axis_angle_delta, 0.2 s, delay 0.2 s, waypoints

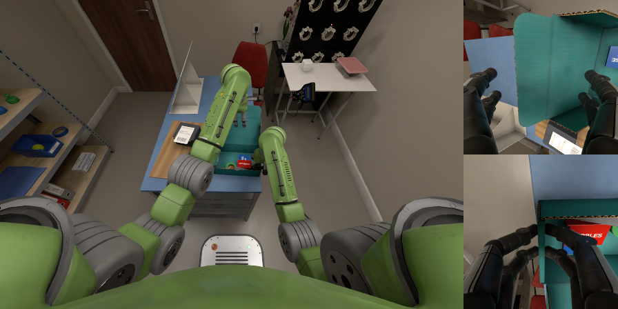R 474 -140 906, 17 -1 -99, 6 100 0, 3, tips 18 -8 145, 18 10 146, -18 10 146, -18 -8 146. L 658 -42 1076, 46 -13 -88, -88 5 -46, 120, tips 19 68 147, 18 -68 146, -18 -68 147, -18 66 147. Base. Head 0 57. Camera 102 0 1571, 54 0 -84, 0 -100 0

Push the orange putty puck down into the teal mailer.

right position: 0.0 0.0 -0.4; rotation: 0.37 0.37 -0.85 0.8; gripper: 0.0; thumb: 0.0 3.0 -2.0; index: 0.0 -4.5 -3.4; middle: 0.0 -4.2 -3.1; ring: 0.0 4.3 -3.4
left position: -1.1 0.1 0.1; rotation: 0.30 0.95 0.00 0.4; gripper: 12.0; thumb: 0.0 0.0 0.0; index: 0.0 0.1 0.0; middle: 0.0 -0.1 -0.1; ring: 0.0 0.1 0.0
base: -0.1 0.0 0.0
head: -0.5 0.0
